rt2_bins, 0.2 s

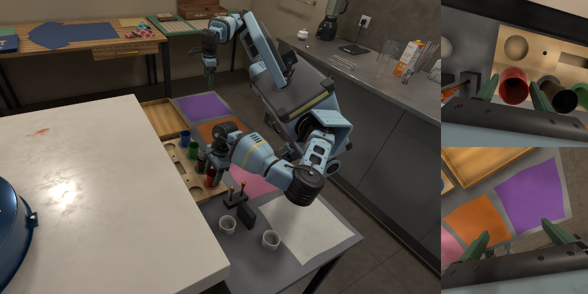R 419 -271 1007, 0 0 -100, 0 -100 0, 110. L 525 258 863, 20 6 -98, 23 -97 -1, 64. Base. Camera 726 918 1604, -25 -72 -65, -96 27 7

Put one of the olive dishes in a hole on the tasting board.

0 128 128 128 128 128 128 0 128 128 135 128 128 128 107 128 128 128
